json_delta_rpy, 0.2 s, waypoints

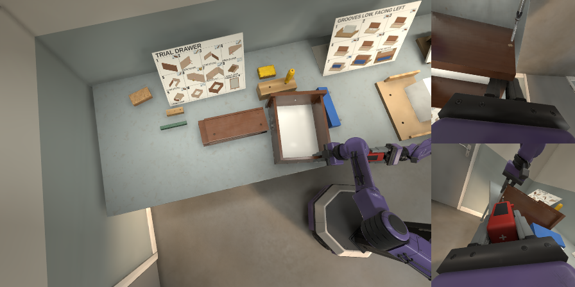R 403 -60 891, 63 78 1, 59 -48 65, 46. L 571 148 907, 24 28 -93, -78 63 -1, 17. Base. Camera 729 625 2008, 19 -15 -97, -67 -74 -1

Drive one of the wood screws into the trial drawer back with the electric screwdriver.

{"right": {"position": {"x": 4.1, "y": 5.8, "z": 0.8}, "rotation": {"roll": 0.2, "pitch": -0.2, "yaw": 0.0}, "grip": 0.39}, "left": {"position": {"x": -0.9, "y": -0.9, "z": 0.8}, "rotation": {"roll": -0.4, "pitch": -0.5, "yaw": 0.0}, "grip": 0.00}, "base": {"forward": -0.1, "left": 0.0, "turn_left": 0.0}}
